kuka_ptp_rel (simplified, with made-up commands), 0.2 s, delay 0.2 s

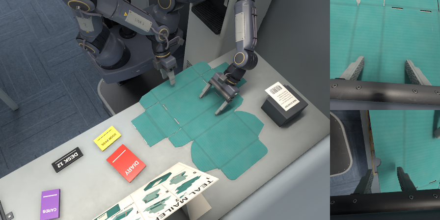R joints -28 28 18 128 -61 43 3, 344 -24 786, 34 0 -94, 94 0 34, 50. L joints 15 50 33 84 -11 49 -76, 540 45 778, 0 -59 -81, -100 0 0, 88. Torso joints 358. Base. Camera 856 -425 1689, -38 29 -88, 59 81 1

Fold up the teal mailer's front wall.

R: PTP_REL {A1 1.13, A2 0.52, A3 -0.28, A4 -1.46, A5 0.17, A6 -0.05, A7 -1.94}
